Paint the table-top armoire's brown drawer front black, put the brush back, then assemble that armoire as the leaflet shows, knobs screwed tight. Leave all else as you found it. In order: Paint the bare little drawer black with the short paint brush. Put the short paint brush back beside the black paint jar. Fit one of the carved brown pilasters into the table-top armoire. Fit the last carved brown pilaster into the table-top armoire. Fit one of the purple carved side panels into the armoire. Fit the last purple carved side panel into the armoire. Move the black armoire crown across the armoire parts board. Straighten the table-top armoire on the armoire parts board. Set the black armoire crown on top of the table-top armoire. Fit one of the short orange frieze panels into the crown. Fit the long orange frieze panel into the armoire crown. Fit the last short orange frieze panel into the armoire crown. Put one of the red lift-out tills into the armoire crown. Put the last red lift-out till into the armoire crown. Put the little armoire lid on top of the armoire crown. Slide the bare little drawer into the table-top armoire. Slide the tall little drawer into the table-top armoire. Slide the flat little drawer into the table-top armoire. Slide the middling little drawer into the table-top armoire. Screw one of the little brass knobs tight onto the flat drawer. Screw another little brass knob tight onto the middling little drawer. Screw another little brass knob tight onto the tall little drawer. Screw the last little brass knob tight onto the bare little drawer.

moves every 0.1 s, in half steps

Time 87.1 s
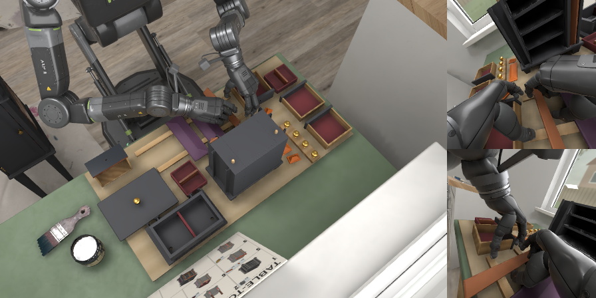C565 R504770410549583525586456475032t514515625i515579626m507544574r490540566l479539559e382756402 L513771417488599490426498567078t515499624i524407626m507407625r491460566l479461559e510762507

R514502515
R514502515t501499500
R508502509
Rt502499500
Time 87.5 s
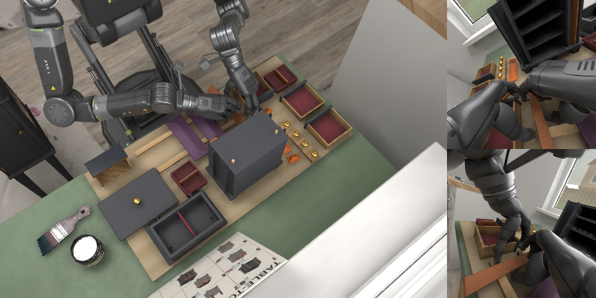C565 R506770412549583525587457475032t514515624i515579626m507544574r490540566l479539559e385757404 L513771417488599490426498567078t515499624i524407626m507407625r491460566l479461559e510762507

hold
hold
hold
L495498496499504502500
